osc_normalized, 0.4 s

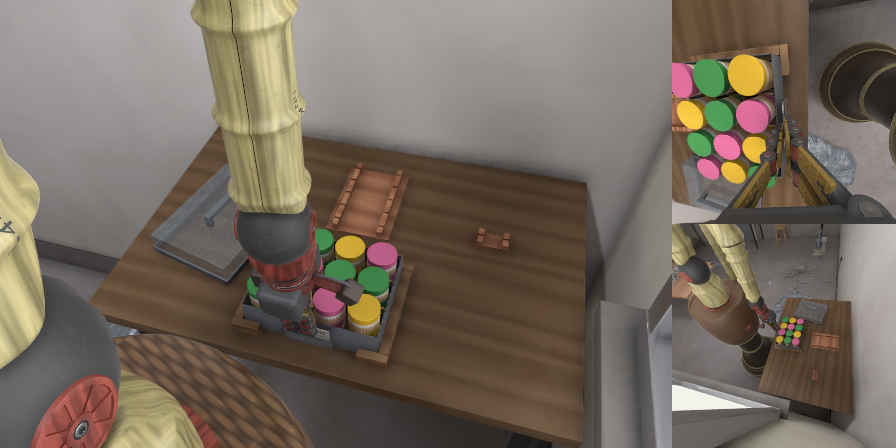R 357 113 73, 18 13 -98, -92 -34 -21, 1. Base. Camera 46 -237 766, 52 45 -72, 63 -78 -4

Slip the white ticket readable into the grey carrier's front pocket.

[0.004, 0.000, 0.005, 0.000, 0.000, 0.000, 0.76, 0.000, 0.000, 0.000]
